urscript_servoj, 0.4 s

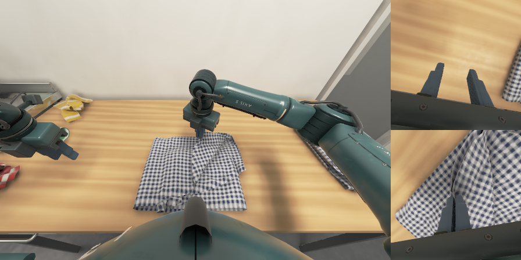R joints 80 17 -77 93 -106 98 103, 473 -16 920, 13 2 -99, -49 -87 -8, 2. L joints 94 92 -84 129 -90 90 38, 343 373 967, 18 0 -98, 0 -100 0, 40. Torso joints 347. Base. Head 0 43. Camera 112 0 1280, 73 0 -68, 0 -100 0
servoj([1.3934, 0.2901, -1.3391, 1.6251, -1.8515, 1.7053, 1.7992]) # right
rq_move(250) # right
servoj([1.6490, 1.6018, -1.4609, 2.2602, -1.5683, 1.5755, 0.6588]) # left
rq_move(162) # left
set_torso([0.347])
set_base([0.000, 0.000, 0.0000])
set_head([0.0014, 0.7519])

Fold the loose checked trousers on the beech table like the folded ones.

servoj([1.3888, 0.4313, -1.2809, 1.8018, -1.8097, 1.6970, 1.7844]) # right
rq_move(255) # right
